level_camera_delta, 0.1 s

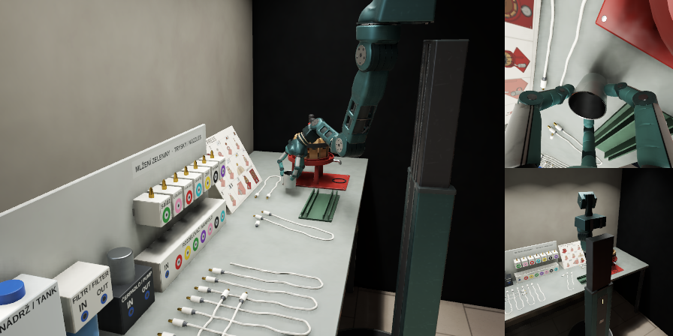R 161 555 1732, -24 96 -12, 91 18 -37, 53, tips 0 -34 152, 30 18 152, -30 17 152. Base. Camera 637, 0 29 96, 100 1 0

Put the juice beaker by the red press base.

R541476493518475501485t500510497i488493496m512493496 B500500500
